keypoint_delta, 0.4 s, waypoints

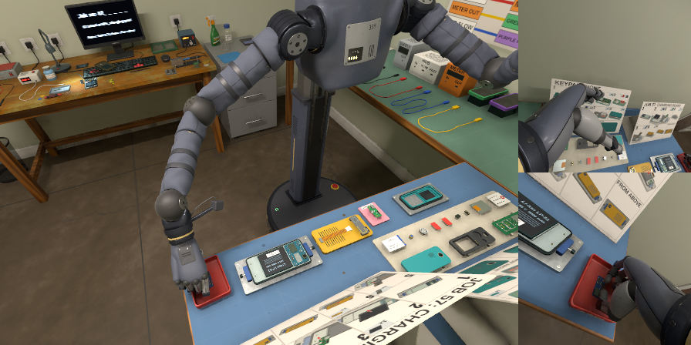R -176 676 310, 1 100 -4, 36 -4 -93, 5, tips 17 32 106, 18 62 108, 7 43 70, -10 40 61, -22 40 56. L 565 282 453, -74 55 -38, -49 -5 87, 96, tips 15 12 123, 21 -106 124, 4 -106 125, -13 -107 122, -28 -104 102. Base. Camera 680, -4 69 72, 100 5 0

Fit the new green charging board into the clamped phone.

R500461500501499495498499503t500500500i500500500m500500503r500500504l500500503 B500500500
